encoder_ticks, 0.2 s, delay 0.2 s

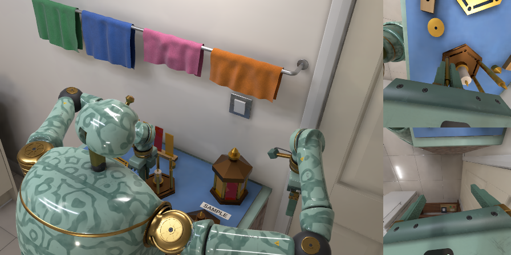R joints 128 76 -99 104 -132 140 -127, 410 -434 273, 0 -1 -100, 98 20 0, 110. L joints 103 32 -103 120 117 -94 25, 388 104 89, 0 0 -100, 100 -2 0, 11. Torso joints 318. Base. Camera -446 -561 1119, 70 39 -60, 52 -86 4
3508,2917,924,3229,548,3636,609,110,3219,2416,872,3418,3374,976,2333,11,318,0,0,2048

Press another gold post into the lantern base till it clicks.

3508,2917,924,3229,548,3636,609,110,3209,2414,869,3415,3361,979,2332,0,318,0,0,2048
